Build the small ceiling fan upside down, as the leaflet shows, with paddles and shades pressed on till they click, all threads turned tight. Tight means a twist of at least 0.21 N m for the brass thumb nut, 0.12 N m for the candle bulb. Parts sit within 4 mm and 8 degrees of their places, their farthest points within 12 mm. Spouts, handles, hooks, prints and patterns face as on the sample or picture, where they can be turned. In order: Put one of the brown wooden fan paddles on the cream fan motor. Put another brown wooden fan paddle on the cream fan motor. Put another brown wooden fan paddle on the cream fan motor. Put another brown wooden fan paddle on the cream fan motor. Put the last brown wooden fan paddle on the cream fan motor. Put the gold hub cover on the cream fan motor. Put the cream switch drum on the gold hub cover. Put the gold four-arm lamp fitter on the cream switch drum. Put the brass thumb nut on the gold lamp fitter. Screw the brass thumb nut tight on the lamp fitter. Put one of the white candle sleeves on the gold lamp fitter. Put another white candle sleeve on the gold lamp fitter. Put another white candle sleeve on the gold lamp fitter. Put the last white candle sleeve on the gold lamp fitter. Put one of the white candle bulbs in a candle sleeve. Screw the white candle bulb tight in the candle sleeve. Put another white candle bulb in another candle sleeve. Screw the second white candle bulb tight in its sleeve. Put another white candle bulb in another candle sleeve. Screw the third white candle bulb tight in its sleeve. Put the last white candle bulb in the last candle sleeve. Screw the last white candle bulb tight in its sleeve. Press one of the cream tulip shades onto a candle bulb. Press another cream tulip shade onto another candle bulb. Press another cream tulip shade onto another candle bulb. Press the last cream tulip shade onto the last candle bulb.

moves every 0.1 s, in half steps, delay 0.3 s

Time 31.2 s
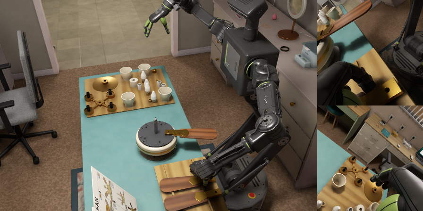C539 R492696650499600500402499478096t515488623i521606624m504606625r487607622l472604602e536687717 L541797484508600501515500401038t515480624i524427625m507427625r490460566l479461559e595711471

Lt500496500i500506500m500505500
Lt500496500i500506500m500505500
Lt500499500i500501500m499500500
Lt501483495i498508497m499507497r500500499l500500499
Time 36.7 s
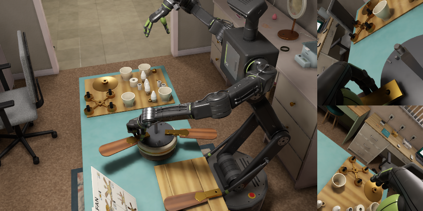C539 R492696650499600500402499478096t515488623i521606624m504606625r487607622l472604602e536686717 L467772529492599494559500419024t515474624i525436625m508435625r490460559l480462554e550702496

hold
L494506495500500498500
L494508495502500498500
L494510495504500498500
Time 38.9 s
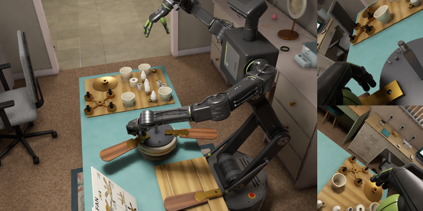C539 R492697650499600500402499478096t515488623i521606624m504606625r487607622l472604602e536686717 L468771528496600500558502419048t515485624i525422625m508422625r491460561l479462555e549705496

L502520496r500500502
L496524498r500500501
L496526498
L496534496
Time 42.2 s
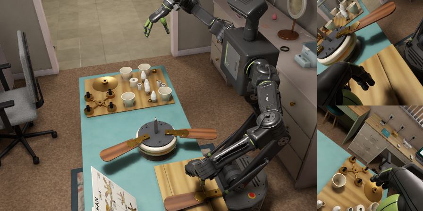C539 R492696650499600500402499478096t515488623i521606624m504606625r487607622l472604602e536687717 L536783470505600503528501404051t515486624i523420625m506421625r490460566l479461559e596707471

hold
hold
hold
L496518500498502500500
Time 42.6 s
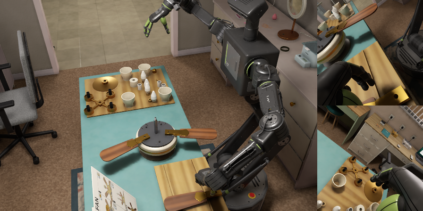C539 R492696649499600500402499478096t515488623i521606624m504606625r487607622l472604602e536686717 L545786463507600503525501403051t515486624i523420625m506421625r490460566l479461559e598709471

L498534500
L498540500
L498540500
L496534500
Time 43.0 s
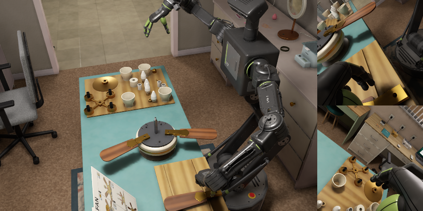C539 R492696650499600500402499478096t515488623i521606624m504606625r487607622l472604602e536686717 L545790463507600502524500403051t515486624i523420625m506421625r490460566l479461559e597710471

L496526500
hold
L498506498
hold
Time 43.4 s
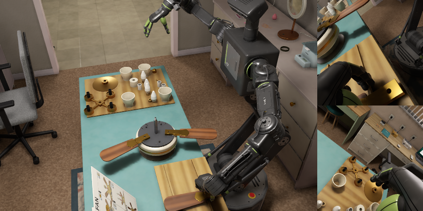C539 R492696650499600500402499478096t515488623i521606624m504606625r487607622l472604602e536686717 L545796463507600502524500403051t515486624i523420625m506421625r490460566l479461559e594713472

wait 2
Lt500495500i500505500m500505500
hold
Li500505500m500505500
Lt500497500i500505500m500505500
Lt500497500i500505500m500505500
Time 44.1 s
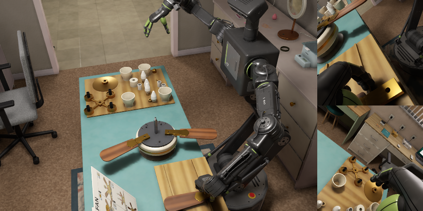C539 R492696650499600500402499478096t515488623i521606624m504606625r487607622l472604602e536686717 L545797463507600502524500403048t515485624i523421625m506422625r490460566l479461559e594713472

Lt500497500i500504500m500505500
Lt500497500i500504500m500505500
Lt500497500i500504500m500505500
Lt500496500i500504500m500505500
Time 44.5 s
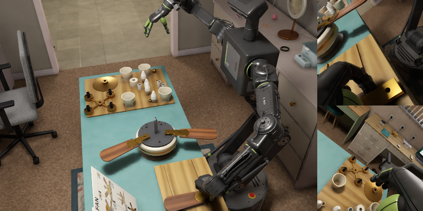C539 R492696650499600500402499478096t515488623i521606624m504606625r487607622l472604602e536686717 L545797463507600502524500403036t515480624i523428625m506429625r490460566l479461559e594713472

Li500505500m500505500
Lt500501500i500505500m500500499
Lt500498500i501500500m500502499
Lt502481496i499506498m499509497r500500499l500500499
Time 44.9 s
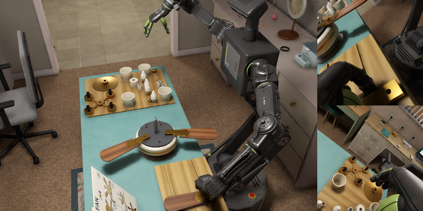C539 R492696650499600500402499478096t515488623i521606624m504606625r487607622l472604602e536686717 L545797463507600502524500403028t515477624i523433625m506434626r490460566l479461559e594713472

Lt504464487i498514494m499517493r500500497l500500497
Lt506455479i497521491m499522489
Lr500500497
Li497522492m498523489r500500497l501499498
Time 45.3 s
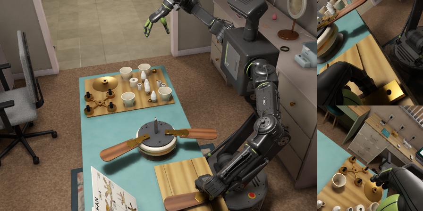C539 R492696650499600500402499478096t515488623i521606624m504606625r487607622l472604602e536686717 L545797463507600502524500403025t515476624i524435625m506435625r490460565l479461559e594713472

Ll501499498
Lt504457479r500500497l501499498
Ll501502499
Lm494523488
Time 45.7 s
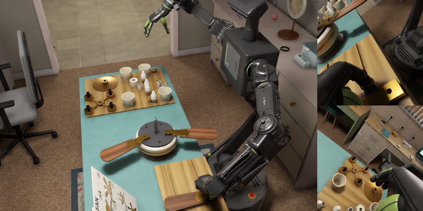C539 R492696650499600500402499478096t515488623i521606624m504606625r487607622l472604602e536686717 L545797463507600502524500403023t516474624i525436625m511436625r490460561l479460555e594713472

hold
Lt505457479
Lt506457479
Lm494521490
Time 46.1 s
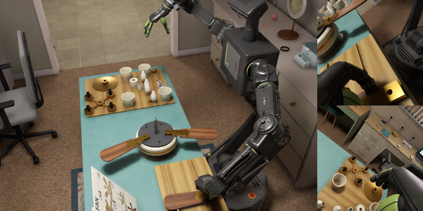C539 R492696650499600500402499478096t515488623i521606624m504606625r487607622l472604602e536686717 L545797463507600502524500403023t515474624i526437625m511436625r490460559l479461554e594713472

hold
hold
hold
hold
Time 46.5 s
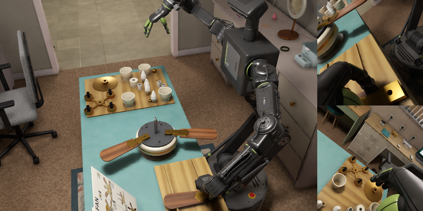C539 R492696650499600500402499478096t515488623i521606624m504606625r487607622l472604602e536686717 L545797463507600502524500403023t514474624i525436625m508435625r490460559l480462554e594713472

L496478500
L496452502
L489428507500494500500
L482416514500486500500
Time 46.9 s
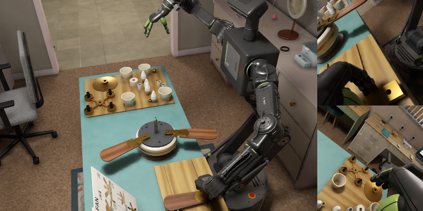C539 R492696650499600500402499478096t515488623i521606624m504606625r487607622l472604602e536686717 L545797463507600502524500403024t514474624i525436625m506435625r490460559l480462554e594713472

L471428527500474500500
L462452538500466502500
L457470541500464502500
L455480541500464502500
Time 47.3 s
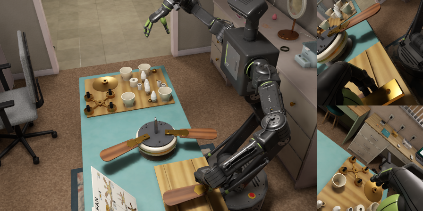C539 R492696649499600500402499478096t515488623i521606624m504606625r487607622l472604602e536686717 L542780466507600502531500405024t514474624i525436625m506435626r490460559l480462554e603707470

L455486541498464502500
L457490541498464502500
L457494541500462502500
L457494541500462502500
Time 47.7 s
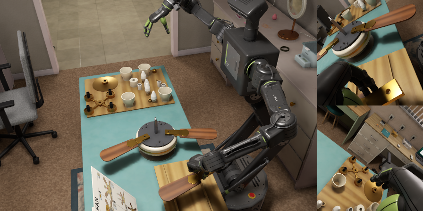C539 R492696650499600500402499478096t515488623i521606624m504606625r487607622l472604602e536686717 L535774474505600503553500415024t514474624i525436625m506435626r490460559l480462554e607706470

L457496541498464502500
L457498541498464504500e516492500
Re511496507 L457498541498464502500e508488501
L457498543498462502500
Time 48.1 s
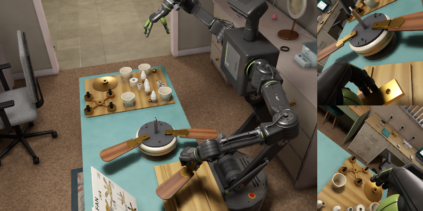C539 R492696650499600500402499478096t515488623i521606624m504606625r487607622l472604602e536686717 L526772483504600503574499433024t514474624i525436625m506435626r490460559l480462554e609706470

L457500543498462502500
L457498541498464502500
L457500541498464500500
L457500541498462500500
